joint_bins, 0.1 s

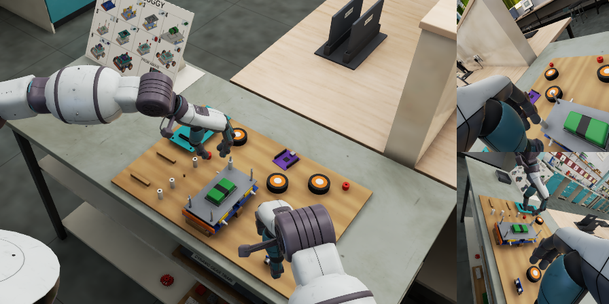R joints 146 72 -79 122 103 -73 9, 633 -251 989, 0 0 -100, 71 70 0, 85, tips 21 6 153, 34 110 155, 9 111 155. L joints 142 44 -91 102 82 -57 28, 837 73 909, 6 -5 -100, -82 57 -7, 25, tips 21 -35 153, 34 -81 154, 9 -81 154. Torso joints 197. Base. Camera 111 -545 1905, 54 42 -72, 61 -79 0

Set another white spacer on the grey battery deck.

128 128 128 128 128 128 128 181 128 128 128 128 128 128 128 128 128 129 138 127 136 136 128 115 53 128 128 128 128 128 128 128 128 128 128 128 128 128
